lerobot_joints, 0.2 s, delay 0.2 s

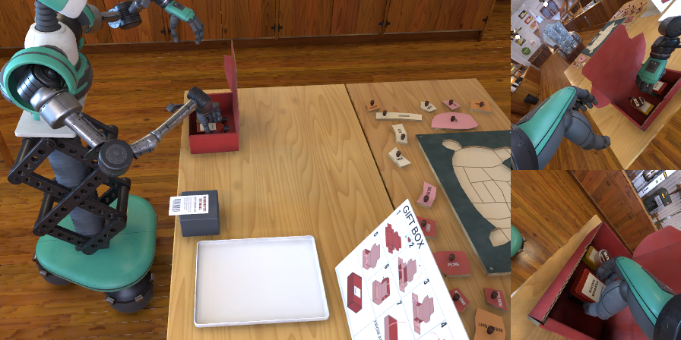R joints 51 34 -48 95 74 -71 -51, 511 -61 852, 17 -1 -99, 2 100 -1, 48, tips 16 12 125, 20 74 126, 4 75 126, -12 76 121, -27 71 109. L joints 63 51 -29 127 63 -96 34, 459 160 1091, 7 -2 -100, -94 35 -7, 68, tips 15 -5 125, 21 -88 126, 4 -88 126, -13 -88 122, -27 -90 109. Torso joints 246. Base. Camera 518 -1470 1892, 8 74 -66, 99 -12 -1
{"right_j1.pos": 50.7, "right_j2.pos": 33.7, "right_j3.pos": -47.7, "right_j4.pos": 94.8, "right_j5.pos": 74.1, "right_j6.pos": -71.0, "right_j7.pos": -51.0, "right_grip.pos": 50, "right_thumb_x.pos": 15.6, "right_thumb_y.pos": 12.0, "right_thumb_z.pos": 124.5, "right_index_x.pos": 20.5, "right_index_y.pos": 74.2, "right_index_z.pos": 125.6, "right_middle_x.pos": 4.0, "right_middle_y.pos": 74.9, "right_middle_z.pos": 125.6, "right_ring_x.pos": -12.3, "right_ring_y.pos": 75.9, "right_ring_z.pos": 121.2, "right_little_x.pos": -27.4, "right_little_y.pos": 70.9, "right_little_z.pos": 109.3, "left_j1.pos": 62.8, "left_j2.pos": 50.6, "left_j3.pos": -29.5, "left_j4.pos": 127.4, "left_j5.pos": 63.4, "left_j6.pos": -96.3, "left_j7.pos": 34.3, "left_grip.pos": 71, "left_thumb_x.pos": 15.2, "left_thumb_y.pos": -4.8, "left_thumb_z.pos": 124.6, "left_index_x.pos": 20.5, "left_index_y.pos": -87.9, "left_index_z.pos": 125.8, "left_middle_x.pos": 3.9, "left_middle_y.pos": -88.3, "left_middle_z.pos": 125.8, "left_ring_x.pos": -12.9, "left_ring_y.pos": -88.4, "left_ring_z.pos": 121.7, "left_little_x.pos": -27.2, "left_little_y.pos": -90.4, "left_little_z.pos": 108.8, "t1.pos": 245.7, "forward.pos": 0.0, "left.pos": 0.0, "turn_left.pos": 0.0}

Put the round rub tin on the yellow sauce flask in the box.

{"right_j1.pos": 49.8, "right_j2.pos": 33.6, "right_j3.pos": -48.0, "right_j4.pos": 94.2, "right_j5.pos": 73.7, "right_j6.pos": -69.8, "right_j7.pos": -51.8, "right_grip.pos": 34, "right_thumb_x.pos": 15.5, "right_thumb_y.pos": 23.5, "right_thumb_z.pos": 123.6, "right_index_x.pos": 21.0, "right_index_y.pos": 66.5, "right_index_z.pos": 124.2, "right_middle_x.pos": 4.2, "right_middle_y.pos": 70.2, "right_middle_z.pos": 124.6, "right_ring_x.pos": -12.2, "right_ring_y.pos": 74.4, "right_ring_z.pos": 120.7, "right_little_x.pos": -27.4, "right_little_y.pos": 71.1, "right_little_z.pos": 109.3, "left_j1.pos": 62.9, "left_j2.pos": 50.4, "left_j3.pos": -29.7, "left_j4.pos": 127.3, "left_j5.pos": 63.4, "left_j6.pos": -96.3, "left_j7.pos": 34.1, "left_grip.pos": 72, "left_thumb_x.pos": 15.3, "left_thumb_y.pos": -4.9, "left_thumb_z.pos": 124.6, "left_index_x.pos": 20.5, "left_index_y.pos": -88.1, "left_index_z.pos": 125.8, "left_middle_x.pos": 3.9, "left_middle_y.pos": -88.5, "left_middle_z.pos": 125.8, "left_ring_x.pos": -12.8, "left_ring_y.pos": -88.0, "left_ring_z.pos": 121.5, "left_little_x.pos": -27.0, "left_little_y.pos": -90.0, "left_little_z.pos": 108.4, "t1.pos": 245.8, "forward.pos": 0.1, "left.pos": 0.0, "turn_left.pos": 0.0}
